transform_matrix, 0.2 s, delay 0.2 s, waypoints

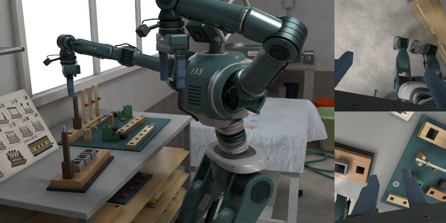R 493 -396 265, 0 1 -100, -1 -100 -1, 36. L 299 297 419, 0 0 -100, 0 -100 0, 110. Base. Camera 661 1271 613, -32 -91 -26, -94 34 -2
right matrix: 1.000 -0.010 -0.003 0.493 -0.010 -1.000 0.006 -0.396 -0.003 -0.006 -1.000 0.265; gripper: 0.036
left matrix: 1.000 0.000 0.000 0.299 0.000 -1.000 -0.001 0.297 0.000 0.001 -1.000 0.419; gripper: 0.110
base: 0.000 0.000 0.000

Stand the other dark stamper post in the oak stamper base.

right matrix: 0.952 -0.305 -0.002 0.478 -0.305 -0.952 0.005 -0.496 -0.003 -0.004 -1.000 0.265
left matrix: 1.000 0.000 0.000 0.300 0.000 -1.000 0.000 0.297 0.000 0.000 -1.000 0.420
base: 0.000 0.001 0.000
